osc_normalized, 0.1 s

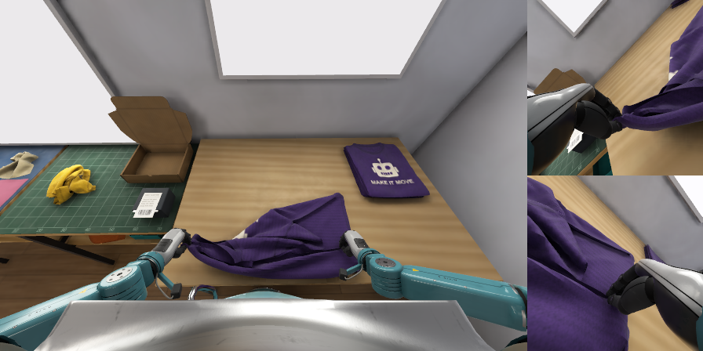R 301 -290 23, 6 0 -100, 99 -11 6, 0, tips 13 45 122, 21 54 125, 4 54 124. L 286 251 100, 17 -1 -99, -98 8 -17, 0, tips 11 -43 123, 21 -55 125, 5 -57 125. Base. Head 0 52. Camera 115 0 689, 62 0 -79, 0 -100 0

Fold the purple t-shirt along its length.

[-0.002, -0.001, 0.000, 0.000, 0.000, 0.000, 0.88, -0.003, -0.048, 0.016, 0.001, 0.032, 0.010, 0.000, 0.016, 0.007, 0.000, 0.000, 0.000, 0.000, 0.000, 0.000, 1.00, 0.000, 0.000, 0.000, 0.000, 0.000, 0.000, 0.000, 0.000, 0.000, 0.000, 0.000, 0.000, 0.000, 0.000]
